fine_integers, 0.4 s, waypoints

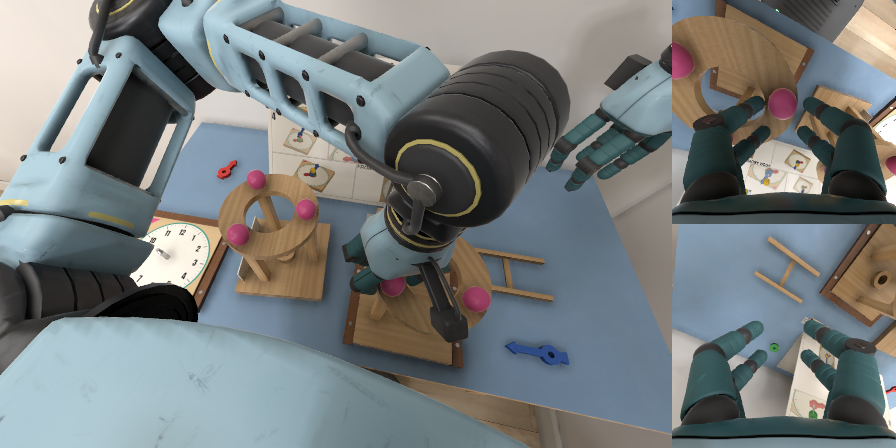R 483 -202 250, 0 0 -100, -66 75 0, 40, tips 18 -29 131, 19 28 131, -19 27 130, -19 -28 131. L 259 8 204, 7 4 -100, -55 83 0, 39, tips 18 27 131, 19 -28 131, -19 -23 130, -19 23 130. Head 21 58. Camera 117 24 518, 49 19 -85, 36 -93 0
48260,-20163,25011,-11073,29357,-22,4042,1847,-2856,13062,1857,2807,13089,-1857,2713,13033,-1857,-2769,13070,25855,794,20435,-8876,29296,332,3898,1822,2736,13147,1857,-2781,13139,-1857,-2349,13024,-1857,2341,13032,3717,10143

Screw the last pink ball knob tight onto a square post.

48264,-20183,24999,-11070,29361,-42,4043,1847,-2839,13059,1857,2783,13087,-1857,2743,13039,-1857,-2799,13075,24180,1456,20567,-23197,20393,907,3822,1824,2687,13158,1857,-2747,13135,-1857,-2585,13044,-1857,2578,13052,3709,10146
